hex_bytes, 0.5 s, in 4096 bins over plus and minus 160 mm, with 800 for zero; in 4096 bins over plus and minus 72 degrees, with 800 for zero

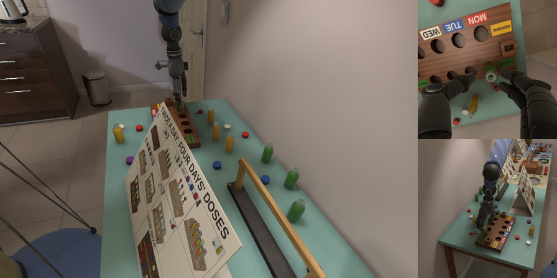R -107 434 852, 9 100 2, 3 -2 100, 51, tips 0 -37 177, 15 36 178, -15 36 178. Camera 543, 4 62 78, 100 -6 0

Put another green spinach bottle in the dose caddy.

4CE4996867FF80D738AB0800800800800800800800800800
